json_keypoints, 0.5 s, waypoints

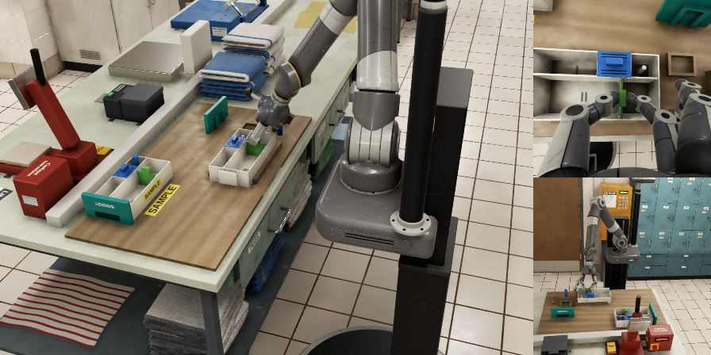R 474 -300 967, 49 -8 -87, -6 -100 6, 5, tips 0 -15 175, 30 94 176, 0 13 178, -30 97 176. Base. Camera -147 1277 1946, 29 -78 -56, -95 -32 -5
{"arm": {"points": [415.4, -290.6, 1071.4, 475.1, -287.4, 966.6, 473.7, -312.2, 968.0], "thumb": [0.0, -14.9, 175.0], "index": [30.3, 94.3, 176.3], "middle": [0.0, 13.2, 177.9], "ring": [-30.3, 96.7, 175.9]}, "base": [0.0, 0.0, 0.000]}

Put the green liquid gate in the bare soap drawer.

{"arm": {"points": [415.8, -290.6, 1066.0, 475.2, -290.0, 961.3, 474.0, -309.9, 962.4], "thumb": [0.0, 9.6, 162.4], "index": [30.3, 94.1, 176.3], "middle": [0.0, -25.8, 155.0], "ring": [-30.3, 96.4, 176.1]}, "base": [0.0, 0.0, -0.001]}
